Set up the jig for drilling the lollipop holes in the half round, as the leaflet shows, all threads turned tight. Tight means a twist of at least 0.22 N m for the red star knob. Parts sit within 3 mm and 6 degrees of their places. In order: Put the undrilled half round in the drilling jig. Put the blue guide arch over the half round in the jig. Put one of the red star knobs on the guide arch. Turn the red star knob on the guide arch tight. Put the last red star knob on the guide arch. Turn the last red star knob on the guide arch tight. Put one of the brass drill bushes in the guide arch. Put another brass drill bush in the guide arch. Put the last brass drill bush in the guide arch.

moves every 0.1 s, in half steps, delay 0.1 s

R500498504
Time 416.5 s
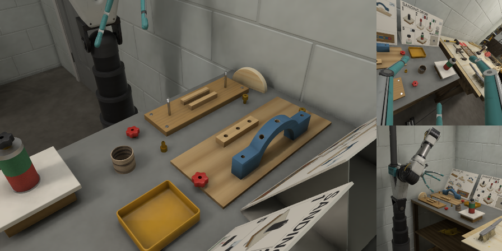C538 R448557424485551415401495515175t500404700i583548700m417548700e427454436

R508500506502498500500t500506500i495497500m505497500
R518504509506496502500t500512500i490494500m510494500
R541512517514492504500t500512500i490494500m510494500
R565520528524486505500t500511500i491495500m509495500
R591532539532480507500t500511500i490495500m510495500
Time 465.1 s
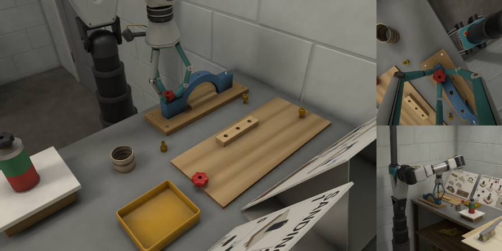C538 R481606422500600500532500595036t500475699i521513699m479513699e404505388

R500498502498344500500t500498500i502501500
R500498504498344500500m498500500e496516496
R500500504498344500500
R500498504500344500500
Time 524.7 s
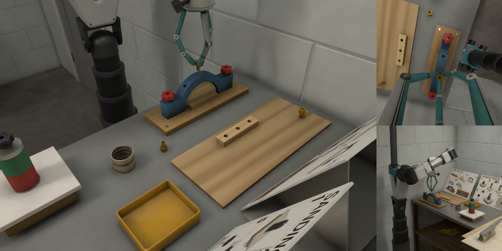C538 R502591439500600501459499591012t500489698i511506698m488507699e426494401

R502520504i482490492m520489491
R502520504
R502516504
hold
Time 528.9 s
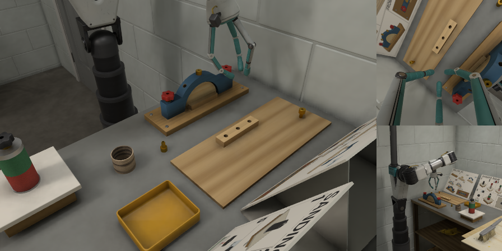C538 R533595430534594492432530567031t500478700i519511700m481511700e431501401

R625546464460454455500e541542519
R621552466458456457500
R609552470461462461500
R593548475465468467500
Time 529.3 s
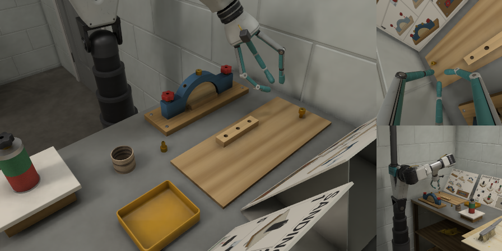C538 R554602423557581485429558540031t500478700i519511700m481511700e437507404

R569538484473478475500
R546526490479486483500
R526514497488492488500
hold
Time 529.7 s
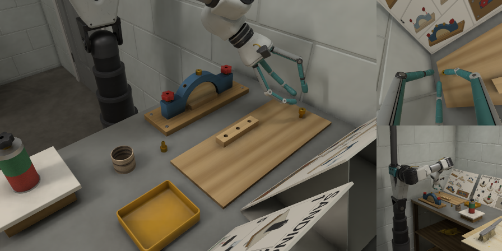C538 R568608419571568483434573519031t500478700i519511700m481511700e442514407

hold
hold
hold
hold
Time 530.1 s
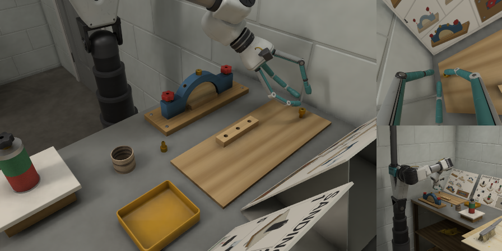C538 R570608418573566482436575515031t500478700i519511700m481511700e443516407

hold
R502506502
R506514500
R512526498
R516534497
R516538497e516532513
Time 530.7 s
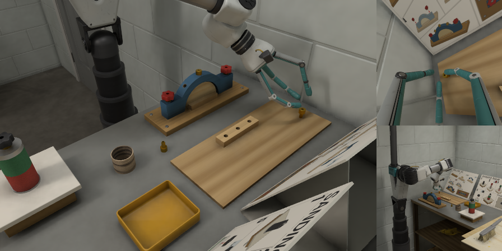C538 R570610418573566482436575516031t500478700i519511700m481511700e443517408

R516534497e519530515
R512528500e514522514
R508520502
R506510502
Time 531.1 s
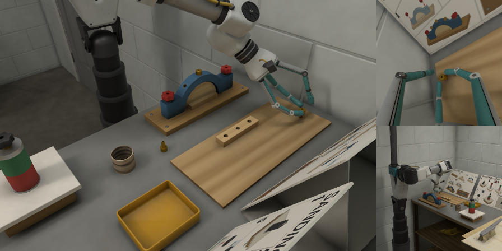C538 R573616417573566482436575516031t500478700i519511700m481511700e446522410

hold
hold
Rt500503500i497498500m503498500
Rt500505500i495497500m505497500
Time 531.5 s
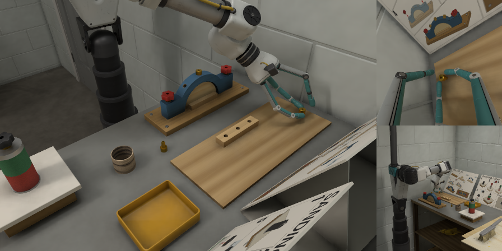C538 R574618417573566482436575516031t500478700i519511700m481511700e447523411

Rt500505500i495497500
Rt500505500i495497500m505497500
Rt500504499i495497498m505497498
Rt500507497i490494496m511494496
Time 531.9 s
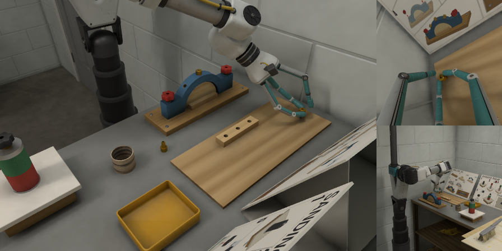C538 R574618417573566482436575516020t500484700i514508700m485508700e447523411

Rt500510496i484492493m516492493
hold
Rt500505498i484494494m516494494
Rt500503499m516495494
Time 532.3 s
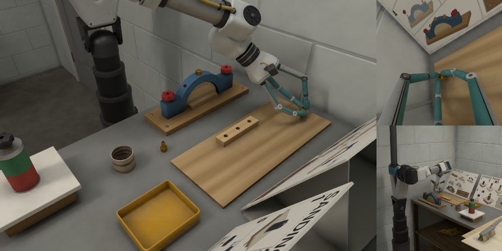C538 R574618417573566482436575516010t500493696i513504698m487503698e447523411

hold
Rt500502500i484495495m516496495
Ri484496495
Ri485496495m515496495
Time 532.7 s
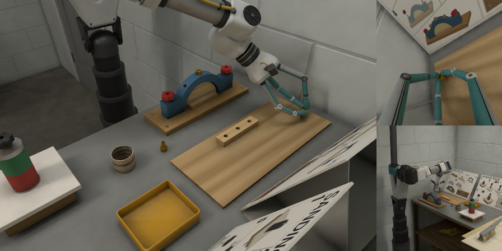C538 R574618417573566482436575516009t500493696i513503698m487503698e447523411

Rt500501499i486497495m514497495
R498494502t500499500i488498496m512499496
R498486502i489499497m511499497
R494470502504504500500i487498496m513498496
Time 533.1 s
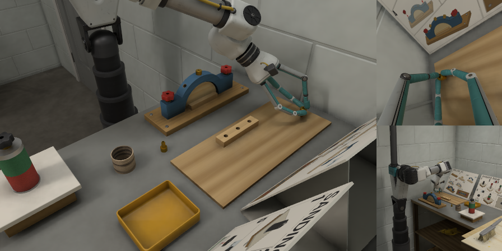C538 R574618417573566482436575516010t500492696i513504699m487504698e447523411

R486448504508508498500t500502499i486497495m514497495
R466428507518518497500
R440414508528528493500e444446456
R410412509540540491500i484497495m516497495
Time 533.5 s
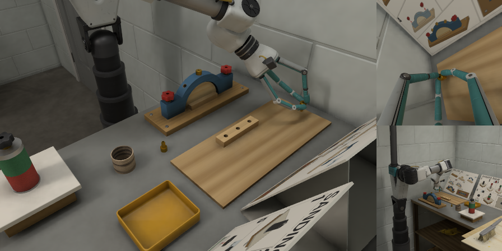C538 R572611417573566482437575521010t500493696i513504699m487504698e444519408

R386414510548550488500t500502500i483496494m517496494
R368426511554556488500t500503500e393478428
R358436509556560490500e392488432
R352446511556566494500t500501500i484497495m515497495
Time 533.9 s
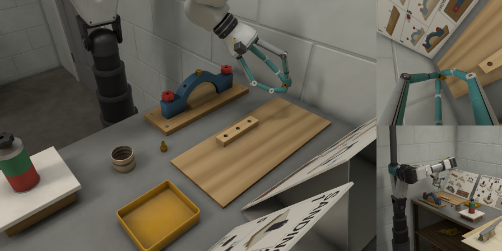C538 R556598418572566480451570552009t500493696i513504699m487504698e430512398

R348456513554570502500t500499500i486498496m514499496
R350468515550574510500i488499496m512500496e431488470
R355478517547576518500t500498501m511500497e449482482
R363486519541578525500i489500497e474480493
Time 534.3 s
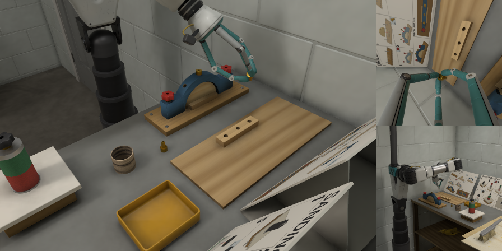C538 R532591419565572475477550584010t500492696i513504699m487504699e415511390

R371496521537580529500t500501499i489497496m511496496e492482500
R381504520531580533500t500502499e510482508
R389512524525578535500t500501499m511497496e526490513
R401520527519574533500t500502500i487496496m513497496
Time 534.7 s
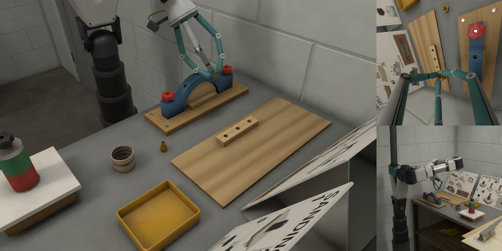C538 R511590421546583469507531595011t500492697i513504699m487504699e412508390

R413526531513568530500t500503499i486496495m515496495
R431528530509558526500t500504499i485495495
R449524526505544520500t500503499i486496495
R469516517502528512500t500501499m514497495
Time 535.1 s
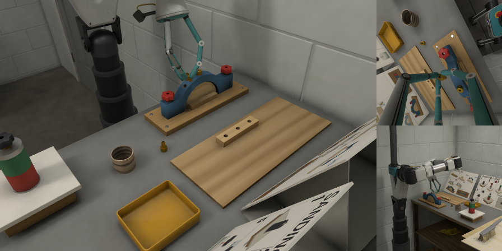C538 R492595425516593466543525587010t500493696i513504698m487504698e417508392

R484508511i487497496m513497496
R494504506500506504500i488498496m512498496
R498500504500502502500t500502500i485496495m515496495
Rt500504499i483495494m518495494
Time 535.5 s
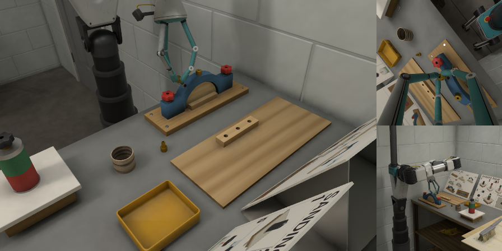C538 R488597427507594466552526582010t500493696i513504698m487504698e420510393

Ri482494493m518495493
Ri483495494m517496494
Rt500502500i484496495m516497495
Rt500501500i485497495m515497495
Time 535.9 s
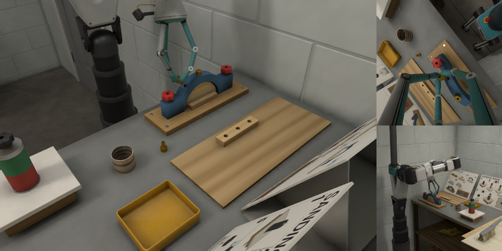C538 R488597427506594466552526581009t500493696i513504698m487503698e420510393

R502500504
Rt500501500i486498496m513498496
Rt500499500i487498496m513499496
Ri488499496m512499496
hold
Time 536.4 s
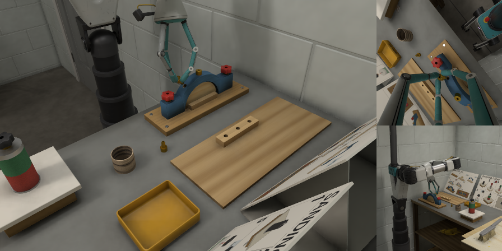C538 R488597427506594466552526581010t500493696i513504699m487504699e420510393

Ri487498496
Rt500502500i484497495m515497495
R502502506t500503499i484496494m516497494
R504506508500500498500
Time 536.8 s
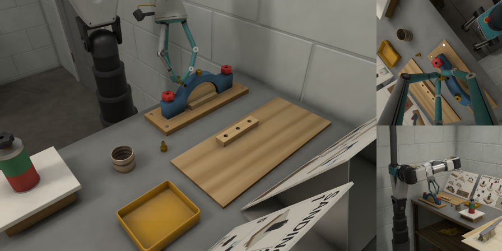C538 R488597427506594466552526581010t500492696i513504699m487504698e420510393

R508512510t500501500i485497495m515498495
R510516510
R510516510
R508512508i486498496m514499496
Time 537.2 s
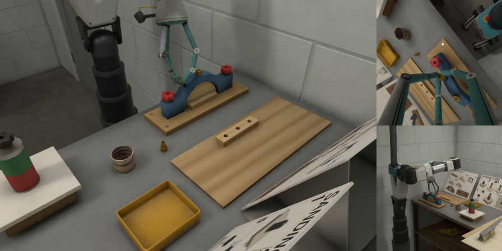C538 R489599428507594466552526581010t500493697i513504698m487504698e421511393

Rt500500499m513499496
Rt500499500i487499496
Rm512499496
Rt500502499i487495495m513495495
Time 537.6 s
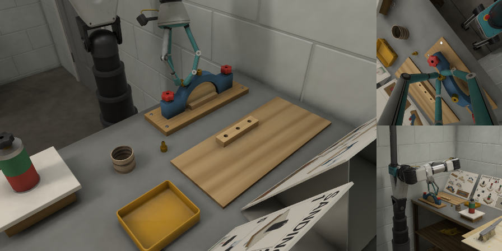C538 R490601429507594466552526581010t500492696i513504699m487504698e423512394

Rt500504499i485494495m514495495
hold
R502500504i484495494m516495494
R504504506i485496495m516496495
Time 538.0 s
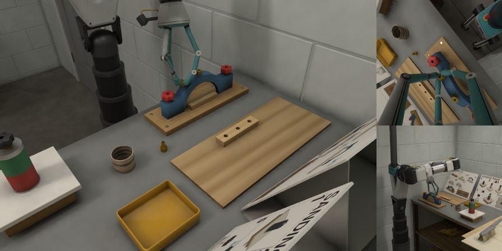C538 R490601429507594466552526581009t500493696i513503699m487503698e423512394

R506510510t500501499i486497495m514497495
R508512510i487498496m513498496
R508510510t500500501i488498496m512498496
Rt500501500i486497495m514497495
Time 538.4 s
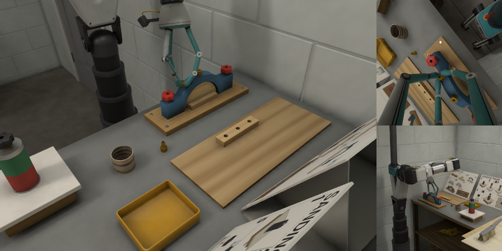C538 R490602430507594466552526581010t500493696i513504699m487504698e424513394

R502502506t500503499i485496495m515496495
Rt500502499i486497495m514497496
Rt500501500i487498496m513498496
hold
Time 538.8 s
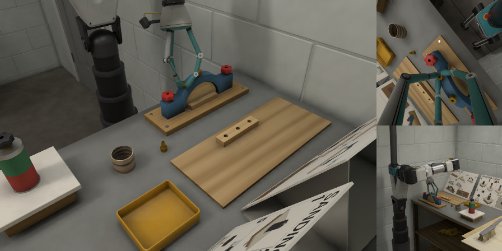C538 R491603430507594466552526581010t500493696i513504699m487503698e425514395

Ri490499497m510499497
Rt500501500i497500499m503500499
Rt500500499i501500500m499500500
Rt500499500i501501500m499501500
Rt500498500i501501500m499501500
Rt500497500i502501500m498502500
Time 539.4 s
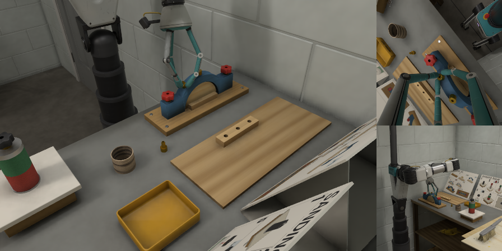C538 R491603430507594466552526581012t500492696i514504699m486503699e424514395

Rt500493501i505504500m495505500
Rt500490502i506507500m493508501
Rt500491503i506508501m493509502
Rt500494501i505508501m494510502
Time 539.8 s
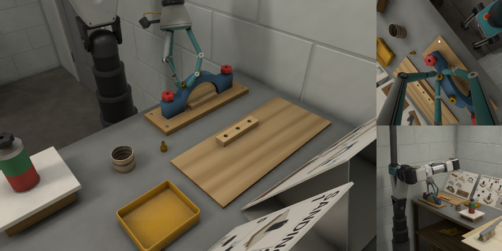C538 R491603430507594466552526581022t500484698i518506698m483505698e424514395

R502500504t500497501i504508502m495509502
R502500504t500498500i504509502m498507501
R500498504i504510502
R498494502t500499500i504510503m502501500
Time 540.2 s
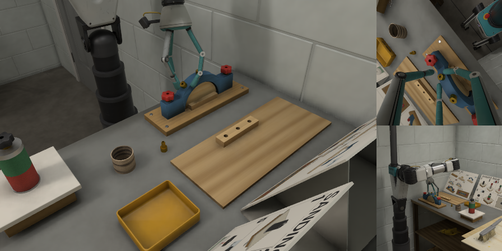C538 R491603430507594466552526581035t500478699i519507698m475515700e424514395

R494490496500496500500i504511503m503500500
R485484481500480500500m504499499
R477482461498460500500m504498499
R468486433494434500500i498496499m504497499e390478456
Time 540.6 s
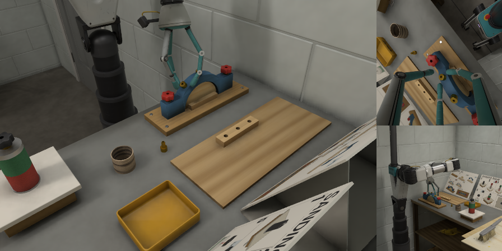C538 R490602429508594466550526583040t500477699i522518701m477516700e423513394

R463496415490412502500t500502501i497493499m502497500e364478453
R465506409488398506500t500504500i495493499m503496500
R471516405488394512500t500505500i501495500m503496500
R478526399493396520500t500502499i501489499m501498499
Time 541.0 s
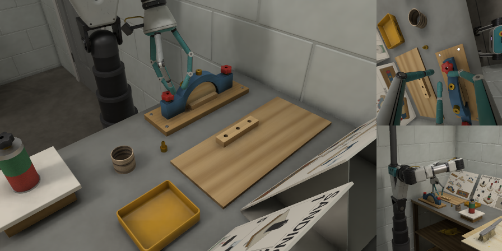C538 R486600419521593469512529595036t500479700i520523700m481512700e404509387

R481530407499400530500t500507498i493494497m508495497
R485526414505402538500t500510497i488493496m511493496
R487528416512404544500t500499501i501500501m499501501
R493530420518410543500t500495502i504502503m495503503e508526498
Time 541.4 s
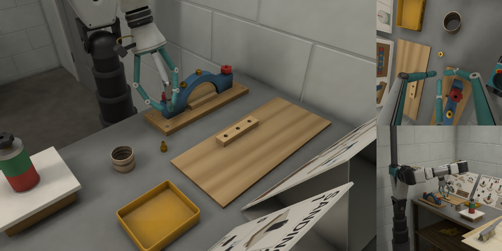C538 R482605403522596480456528586014t500488697i514508697m489506697e388512383

R494530430519418541500t500494502i503501503e522532499
R494524450517436531500e528526501
R497518468513454522500i498499500
R497508484
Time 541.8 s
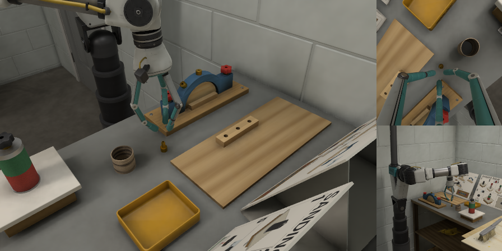C538 R480610392504600496419506558023t500482699i516509700m484509700e391516383

R500502494504488504500
R500498500
hold
hold
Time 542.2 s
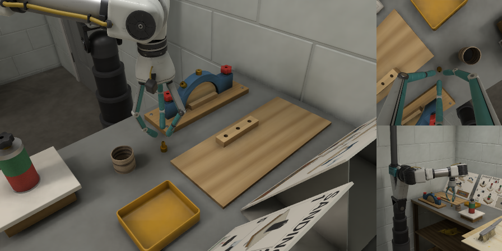C538 R479612390500600500413500549023t500482699i516509700m484509700e393518383

hold
R500504502
R500514502498500500500
R500526502
R500536502
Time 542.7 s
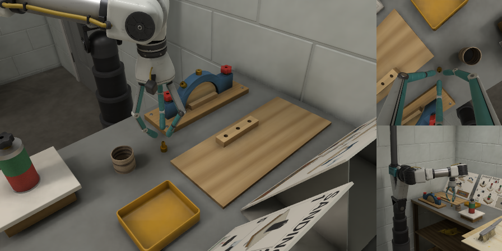C538 R479612390500600500413500549023t500482699i516509700m484509700e393518383

R500540504
R500540504t500503500i497498500m503498500
R500530504t500505500i495497500m505497500
R500522502t500505500i495497500
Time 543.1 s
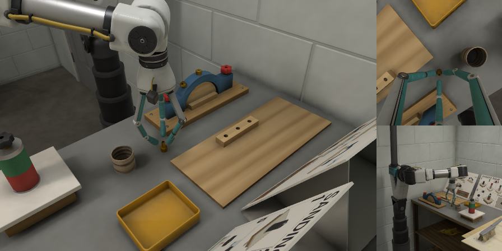C538 R479618390500600500413500549022t500483699i515509700m485509700e393522383

Rt500505500i495497500m505497500
R500504502t500505500i495497500m505497500
Rt500505500i495497500m505497500
Rt500501500i497498499m502499499
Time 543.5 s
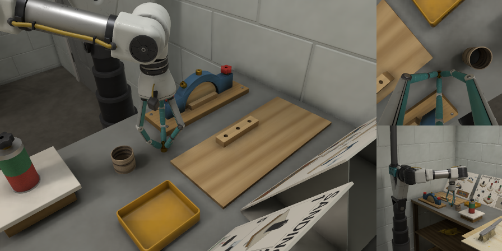C538 R479621390500600500413500549008t500490700i509505700m491505700e394523383

Rt500506497i491495496m508496496
Rt500510496i485492493m513492494
Rt500513495i483491492m516491493
hold
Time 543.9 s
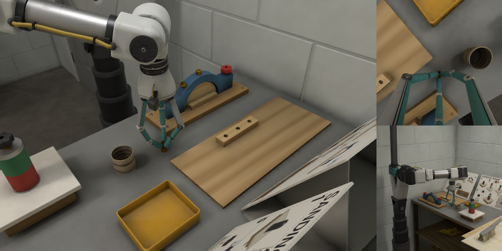C538 R479622390500600500413500549005t500491699i508505700m492504699e394523383

Ri485490493
Rt500511496
R500494502
R500486502
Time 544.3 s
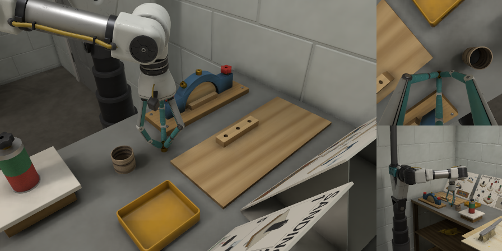C538 R479622390500600500413500549005t500491699i507505699m492504699e394523383

R498476504500498496500
R494464506500494490500
R486464508499490480500
R476468511499484468500
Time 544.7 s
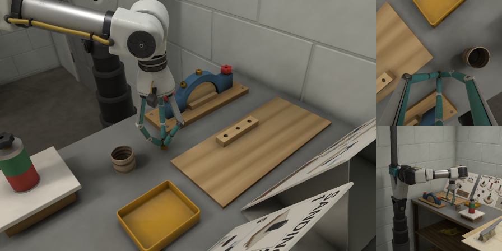C538 R479619390502600500412502548005t500491699i507505699m492504699e392522383

R468478513501480458500
R463488515498476450500
R459496517498474446500i486489493m517492493
R459502519494474444500
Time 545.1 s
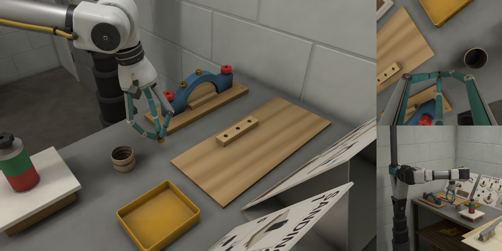C538 R476615392521598500410520539005t500491699i507505699m492504699e374523382

R461504519492476444500e343544534
R461508521490476444500e349546543
R463510519490478444500e360546551
R463516521488478442500
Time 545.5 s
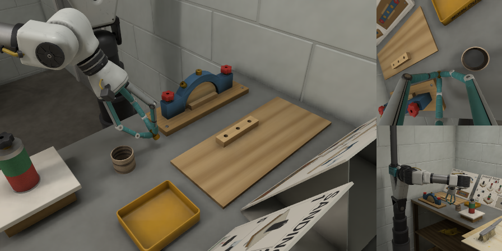C538 R471615394550587502416548525005t500491699i507504700m492504699e350530386

R467516519488480444500
R469518519486482446500
R473516515486486452500
R478516511487490460500
